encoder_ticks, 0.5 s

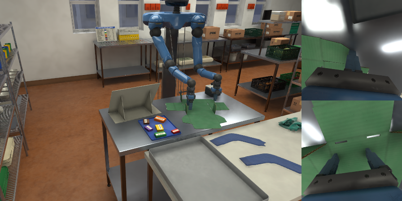R joints -25 37 43 0 -81 -59, 585 19 15, 0 0 -100, -100 10 0, 83. L joints 14 8 89 -1 -96 -21, 472 317 12, 0 1 -100, 11 99 1, 0. Torso joints 808. Base. Camera 2341 -632 927, -89 15 -42, 16 99 2
1764,2474,2539,2047,1130,1372,83,2209,2133,3059,2041,957,1812,0,808,0,0,2048

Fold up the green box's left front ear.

1765,2489,2492,2047,1161,1374,83,2226,2155,3028,2046,961,1802,1,808,0,0,2048
